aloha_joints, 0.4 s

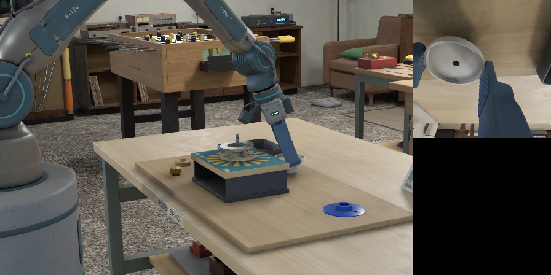R joints -7 43 95 -15 24 42, 698 60 52, 33 -6 -94, 36 93 6, 71. Torso joints 145. Camera -70 -1352 460, 36 91 -22, 93 -37 -4
[-0.128, 0.755, 1.652, -0.258, 0.418, 0.726, 0.79, 0.145]

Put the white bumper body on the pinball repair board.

[-0.129, 0.762, 1.652, -0.263, 0.412, 0.732, 1.00, 0.145]
